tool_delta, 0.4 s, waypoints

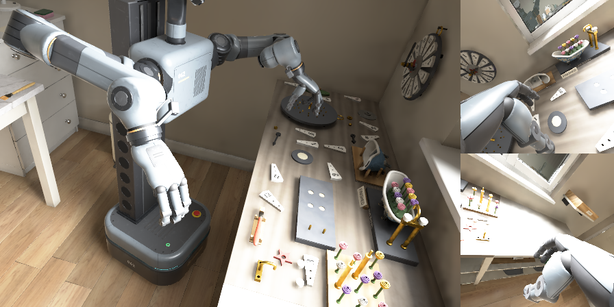R -58 495 466, 0 100 -1, 64 0 -77, 57, tips 17 10 123, 27 83 125, 6 84 125, -16 84 121. L 343 533 1027, 0 100 -1, -100 0 -1, 83, tips 17 3 124, 28 -98 126, 6 -95 126, -14 -56 107. Base. Camera 1530, 9 60 80, 99 -15 0

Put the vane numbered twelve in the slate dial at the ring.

R500500500500499499501t501501500i500500500m500501500r500500500 L500500500500500500513t500510498i501493499m500488499r501517461 B500500500
